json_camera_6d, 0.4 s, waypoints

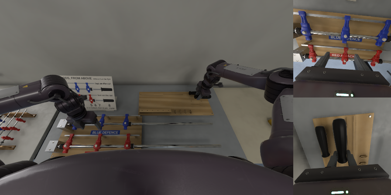R 396 -7 778, 0 55 83, 1 83 -55, 29. L -303 160 545, 1 67 74, 100 0 0, 80. Base. Head 0 56. Camera 712, 0 -56 -83
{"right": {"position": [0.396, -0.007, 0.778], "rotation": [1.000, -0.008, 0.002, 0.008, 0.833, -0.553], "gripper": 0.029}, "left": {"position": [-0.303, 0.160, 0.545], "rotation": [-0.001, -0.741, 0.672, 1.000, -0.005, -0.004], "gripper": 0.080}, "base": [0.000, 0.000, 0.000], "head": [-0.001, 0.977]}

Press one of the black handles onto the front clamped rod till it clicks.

{"right": {"position": [0.462, 0.096, 0.699], "rotation": [1.000, -0.007, 0.003, 0.007, 0.830, -0.558], "gripper": 0.015}, "left": {"position": [-0.302, 0.160, 0.545], "rotation": [-0.001, -0.741, 0.672, 1.000, -0.005, -0.004], "gripper": 0.080}, "base": [0.000, 0.000, 0.000], "head": [0.001, 0.975]}
